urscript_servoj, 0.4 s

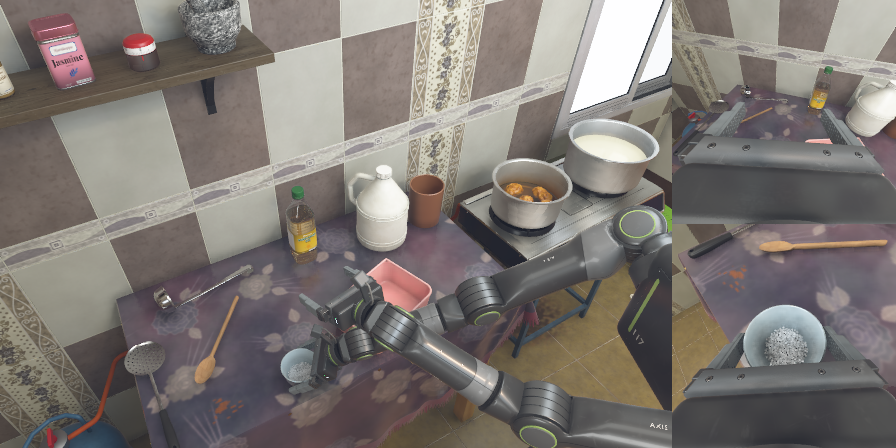R joints 60 6 14 -15 -26 32, 839 -237 38, 75 -14 -64, -17 -99 1, 110. L joints 73 -16 44 38 -45 -33, 752 -226 363, 55 -79 -28, -82 -58 0, 110. Torso joints 697. Camera 755 477 1165, -3 -75 -67, -100 7 -3
servoj([1.0507, 0.1081, 0.2485, -0.2627, -0.4540, 0.5589]) # right
rq_move(0) # right
servoj([1.2761, -0.2786, 0.7630, 0.6719, -0.7791, -0.5771]) # left
rq_move(0) # left
set_torso([0.697])

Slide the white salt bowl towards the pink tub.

servoj([1.0444, 0.1081, 0.2664, -0.2553, -0.4659, 0.5504]) # right
rq_move(49) # right
